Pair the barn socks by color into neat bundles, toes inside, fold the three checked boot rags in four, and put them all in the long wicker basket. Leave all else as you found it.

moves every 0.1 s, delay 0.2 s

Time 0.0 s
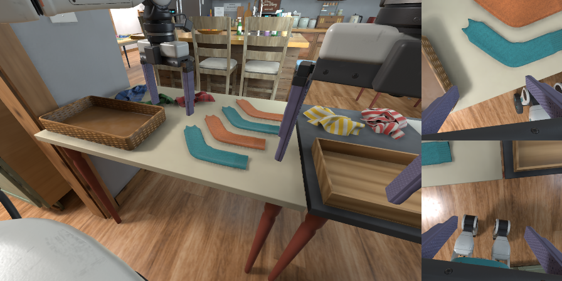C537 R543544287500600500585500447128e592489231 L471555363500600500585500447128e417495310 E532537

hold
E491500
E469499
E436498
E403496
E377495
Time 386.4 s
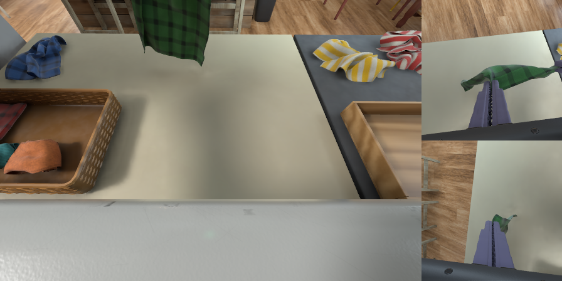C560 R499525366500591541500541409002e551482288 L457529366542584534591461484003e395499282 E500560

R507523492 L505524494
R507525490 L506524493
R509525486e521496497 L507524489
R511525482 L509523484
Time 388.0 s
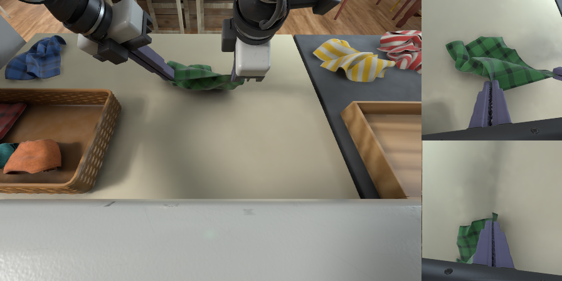C560 R517569331500588547500547412002e583478281 L475570335542584534591461484003e382510274 E500560

R505520473 L505518474492499502500
R505519474501500500500e495498500 L504518475492500502500
R504515478 L504514478492500502500
R503511483501500500500 L503510483492500503500
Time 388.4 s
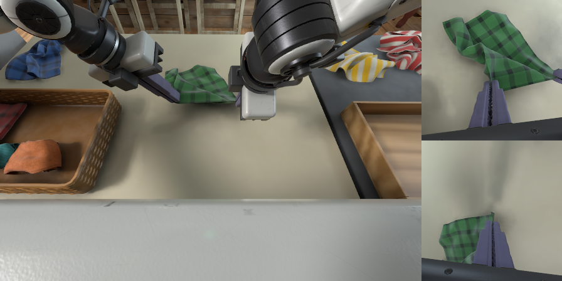C560 R520578319500587549500549413002e582478281 L478578323539588526592462489003e383511275 E500560

R502506490 L502506491495500502500
hold
L500500499
hold
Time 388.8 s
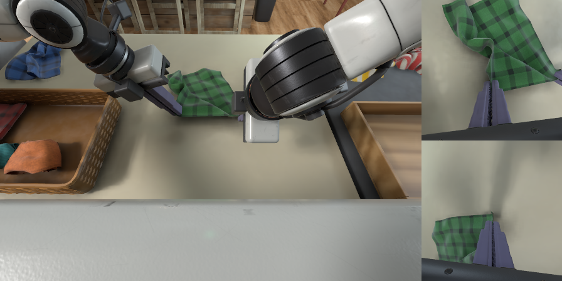C560 R521581314500587550500550413002e581478282 L479581319537591520593464492003e385511277 E500560

R500500500500500500510 L500500500500500500507
R500500500500500500507 L499500500
R500500499500500500514 L499499500500500500517
R500500498 L499499500
R500499498500500500514 L499498500500500500521
R500499498 L498498500
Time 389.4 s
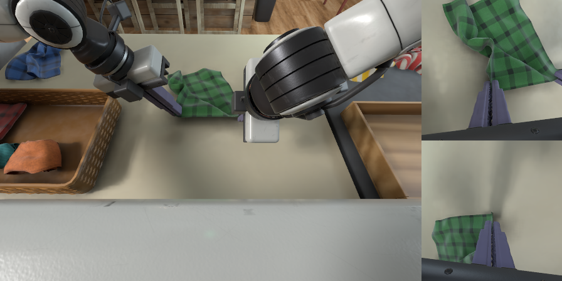C560 R521581314500587550500550413008e581478282 L479581319537591520593464492019e385511277 E500560

R500499497500500500503 L497497501500501500500
R500498492 L497492502500505502500
R501496487500500500503 L496485503500509503504
R501494486 L495480504501511504500
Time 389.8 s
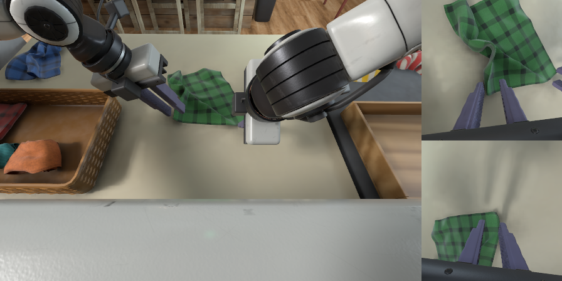C560 R520581313500587550500550413027e581477281 L477580319537591519593464491030e384510276 E500560

R501493488 L494478505501512504500
R501490493497500500500 L494479505501512504500e505490501
R501488498493500500504 L495483506501512504500e506490502
R500485502492500500500 L495489508501514505500
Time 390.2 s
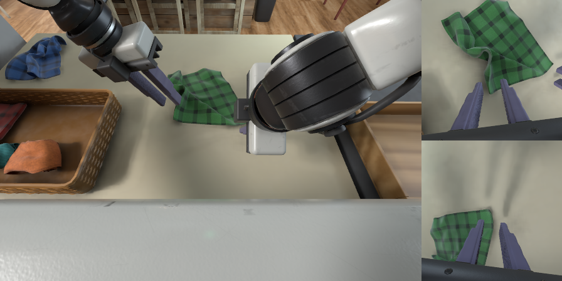C560 R521578307500587550500550413030e583475278 L475571321535593514592470474034e386507276 E500560

R499484503492500500500 L495494509501516506503
R499485503492500500500 L496497509501517506500
R500488502493501500500e506500497 L496497509501517506500
R499492502495505501500e502499498 L496497510501517506500
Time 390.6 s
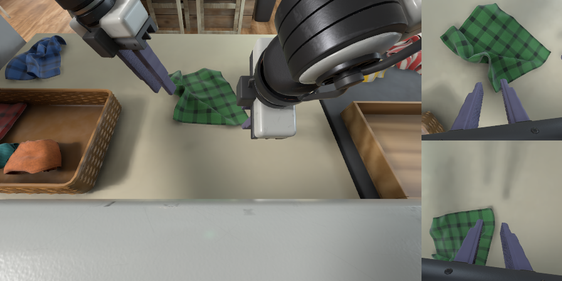C560 R521571308500592539500539408034e589476276 L473566324530595508586477454034e390505280 E500560

R498496502496509503503e499500500 L496497511502517506500
R498498503496510504500 L495498511502517506500
R497498503497511504504 L495498511501517507500
R496498503497511504500 L496498512501517507500
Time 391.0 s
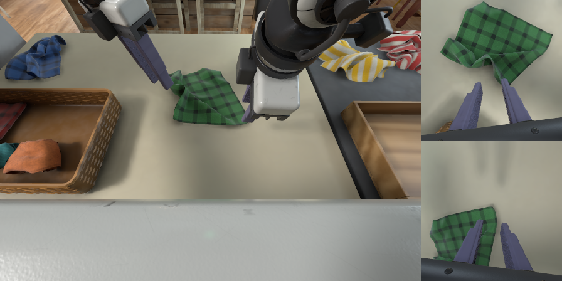C560 R520568309500595531490531406034e589476276 L471565329523597503572485432037e395505284 E500560

R495497503497511504500 L497498512502517506503
R495498503497511504500 L497499512502517506500
R495498503497511504500 L497499512501517506500e515495507
R495499504497510504500 L497498511501517506500
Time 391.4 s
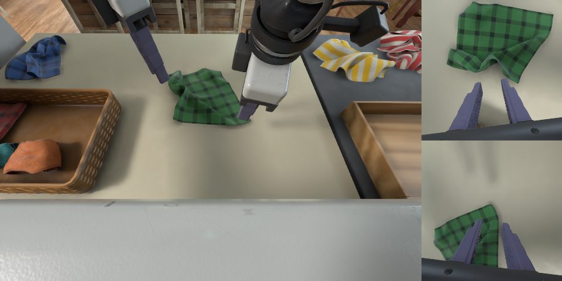C560 R518567310499596527473525407038e588476277 L469564334513599500553493416037e402504289 E500560

R494499503497510504503 L497498511502517506500
R494499503497511504500 L498499511502517506500
R494499503497511503500 L499500511501518506500
R494500503498510503500 L501500510501518504500
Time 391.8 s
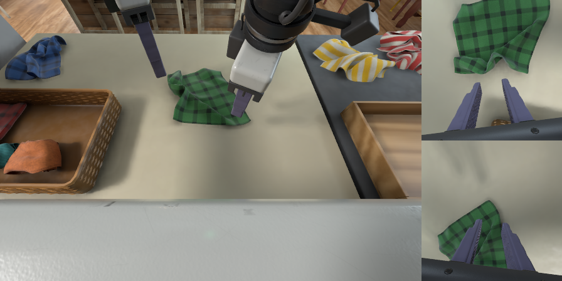C560 R516566311497597522457519412038e587477278 L468564339504600499530498404040e408503292 E500560

R493501502499509502500 L502501510501518501500
R492502502499509502500 L503501509500518500500
R491502503499509502500 L504502510500518500503
R491502503499509502500 L505503511501518500500e509501504
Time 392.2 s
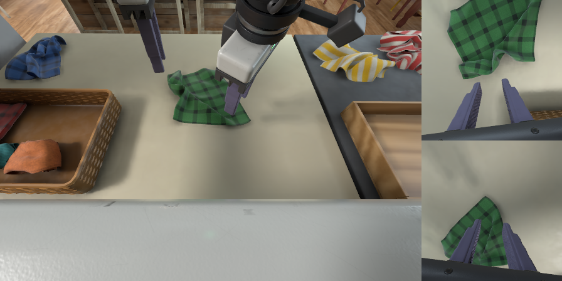C560 R513567312497598520443515419041e583477280 L468564343500600500502500400040e413504294 E500560

R490502503498508502500 L505503511501518500500e509500503
R490502503498508502500e487498502 L505502510500518500500
R490503503499509502503e487497501 L507503510500518500500
R489503503499509502500 L507503510500518500500
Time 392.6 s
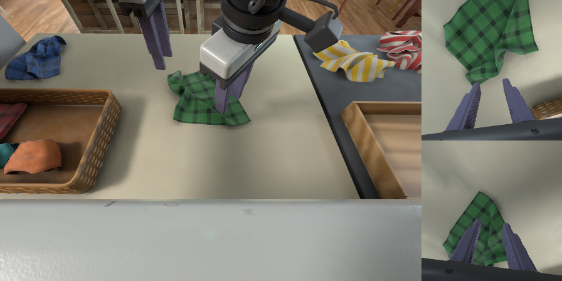C560 R509567314496598518432511427041e578476281 L470565348499600500475500403043e418505296 E500560

R489503502499509502500 L507503510500518500500
R490503503499509501500 L506503511501518500500
R490503503499509501500 L506503510501518500500
R490503503499509502500 L507503509500518500500
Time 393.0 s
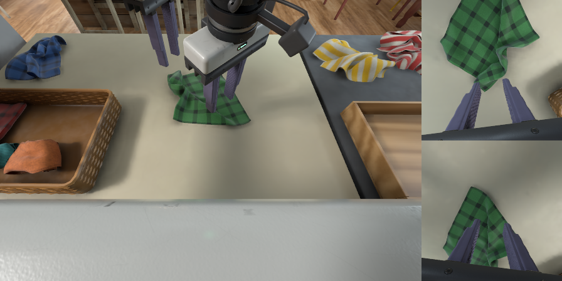C560 R504569315496599517422508437044e573476282 L473566352499600500449499414043e423507298 E500560

R491503502499508502500 L507503509500518500503
R491503502499508502500 L506502508500518500500
R492502502499509502500 L505502507500518500500
R493502502499509502500 L505502506500518500500
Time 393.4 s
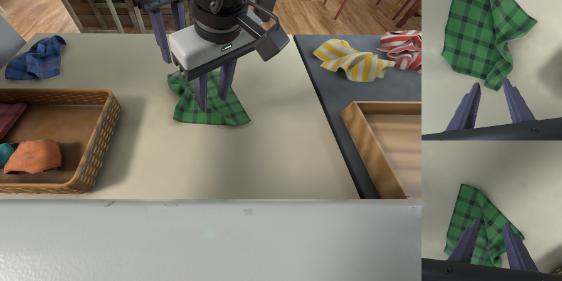C560 R500570316496599515415505448044e569477284 L476567356499600500427499431043e429509300 E500560

R494502501499509502500 L505502506501518499500e506500501
R495501501499509502500 L504502505501518499500e505499501
R496501501499508502500 L502501504500516500500
R497501501499505501500 L502501502500510500500
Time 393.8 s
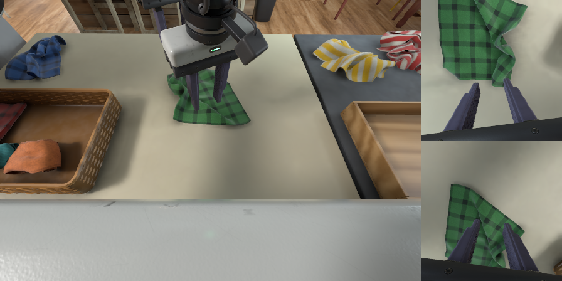C560 R497571317496599514408501460044e566477284 L478568359500600500411500454046e432510301 E500560

L501500501
R500500500
hold
R501500500500501500500 L499501500500500500491
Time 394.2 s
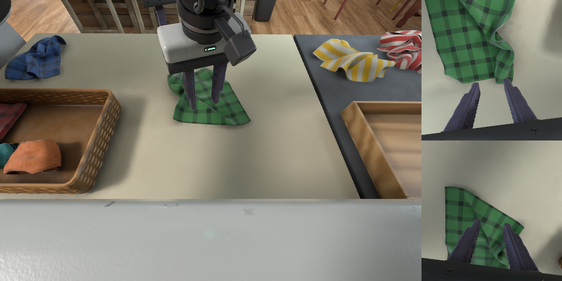C560 R496571317495599513406500466044e565477284 L479569359500600500406500466046e433510301 E500560

R501503500498505500500 L496504499
R501507499496510499500 L492507498500500500482
R502511499495513499500 L488511499
R502513498496513499500 L485514499500500500490
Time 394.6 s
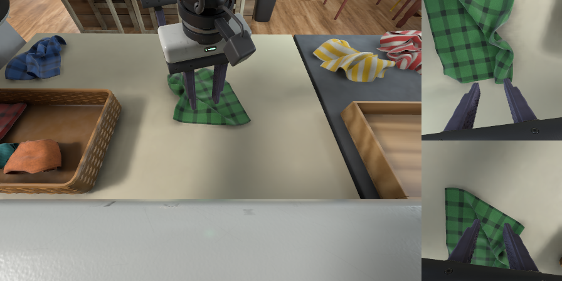C560 R496572317496599511404499471044e564478285 L478570359500600500406500466040e431511301 E500560

R503515498496513499500 L484516498
R503516498495513500500 L484517497500500500491
R502515499495513500500 L487517498
R502515499496512499500 L490516499
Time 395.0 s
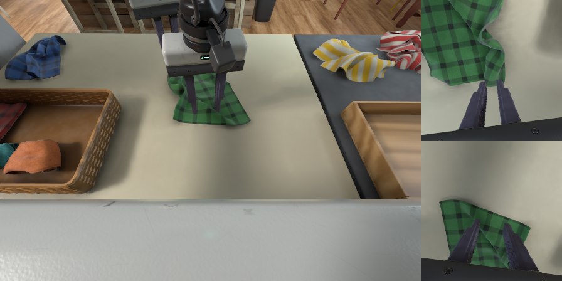C560 R498578316499600505400500491044e562481287 L471576358500600500406500466010e423514300 E500560

R501513499498507499500 L495515500
R500512500 L499516500e498505500
R500510500 L500514500e499504500
R500508500 L500510500e499503500
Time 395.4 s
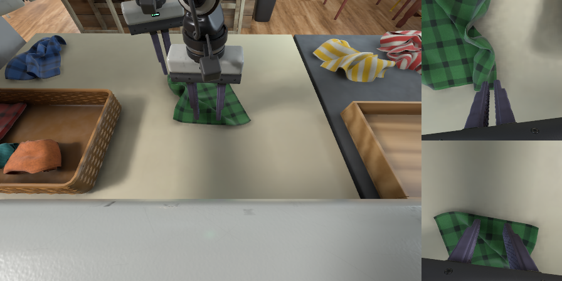C560 R498584316500600500400500505044e559483289 L468583358500600500406500466010e420518300 E500560

R500505500 L500506499
L499503499
L497503498
L494503495
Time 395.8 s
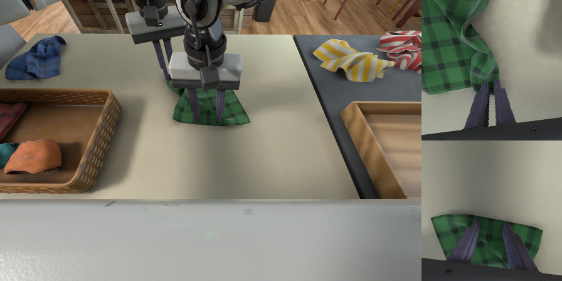C560 R498587316500600500400500505044e559484290 L468586358500600501406500466010e420518300 E500560

L491503492
L488503490
L486503489
L485503488
